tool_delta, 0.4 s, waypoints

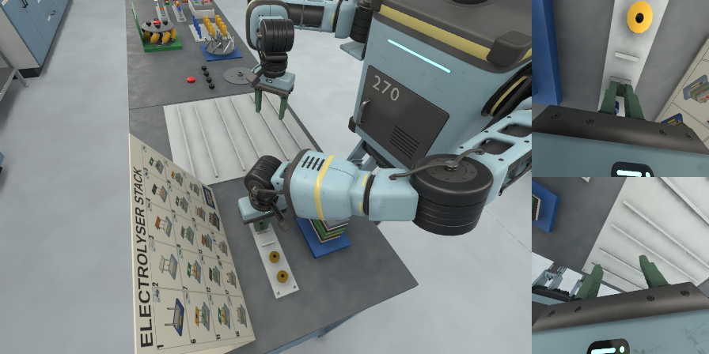R 37 436 626, 0 100 -1, -91 0 42, 65. L 21 603 334, 0 100 0, -93 0 -36, 15. Base. Camera 619, 4 76 64, 100 -6 0

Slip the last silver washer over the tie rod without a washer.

R500500500 L496489413505483516497 B500500500
